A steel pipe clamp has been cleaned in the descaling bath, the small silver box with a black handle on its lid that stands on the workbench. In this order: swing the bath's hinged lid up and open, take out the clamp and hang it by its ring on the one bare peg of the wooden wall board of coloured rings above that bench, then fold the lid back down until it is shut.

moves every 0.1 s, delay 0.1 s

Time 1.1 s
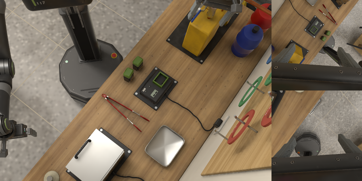C572 R375802296500600500401500486110e357773363 L556716383470594483405471508110e550683460

L461514483488515511500e517552485
L460510483488514510500e513547479
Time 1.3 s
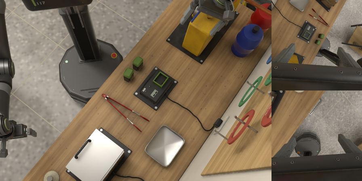C572 R375803296500600500401500486110e356773363 L548720378459588478409463521110e554694459

L460505484489513509500e509545476
L463501487490512507500e506540474
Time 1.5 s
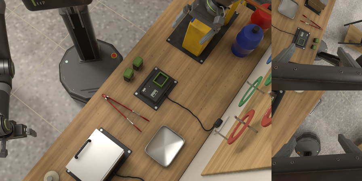C572 R375802296500600500401500486110e356773363 L540723373450583475415459534110e557703455

L469499490492511505500e503533475
L476498493494508504500e501526478
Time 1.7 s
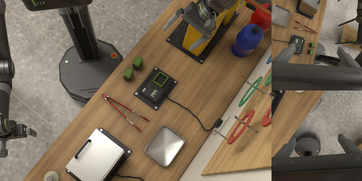C572 R375803296500600500401500486110e356773363 L532723370443578474421458545110e558711451

L484498496496505503500
hold
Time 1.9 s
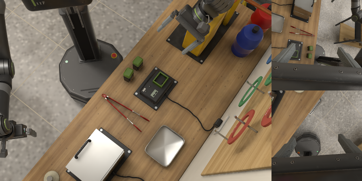C572 R375802296500600500401500486110e356773363 L527723367439575475426458552110e559715447

hold
L498499503
